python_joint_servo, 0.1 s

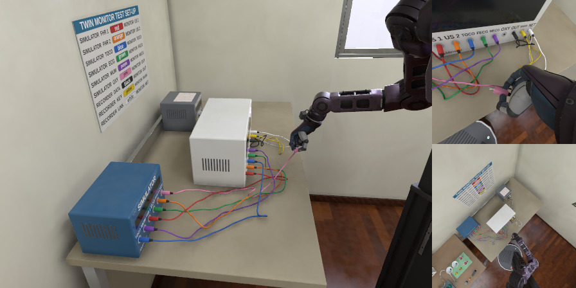R joints -43 11 49 104 38 -60 48, 112 -449 90, 24 39 -89, 10 -92 -38, 2, tips 13 29 90, 16 47 91, 6 38 53, -9 36 46, -19 35 43. Torso joints 888. Base. Camera 716 310 666, -31 -81 -49, -93 37 -4
arm.servo_j([-0.758, 0.184, 0.858, 1.808, 0.663, -1.040, 0.845])
arm.gripper.move(0.002)
arm.move_thumb(0.013, 0.029, 0.090)
arm.move_index(0.016, 0.047, 0.091)
arm.move_middle(0.006, 0.038, 0.053)
arm.move_ring(-0.009, 0.036, 0.046)
arm.move_little(-0.019, 0.035, 0.043)
torso.move(0.888)
base.move(0.000, 0.000, 0.000)

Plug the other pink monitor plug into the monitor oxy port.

arm.servo_j([-0.633, 0.167, 0.928, 1.737, 0.475, -1.017, 1.007])
arm.gripper.move(0.000)
arm.move_thumb(0.018, 0.049, 0.078)
arm.move_index(0.020, 0.029, 0.078)
arm.move_middle(0.006, 0.038, 0.052)
arm.move_ring(-0.009, 0.036, 0.047)
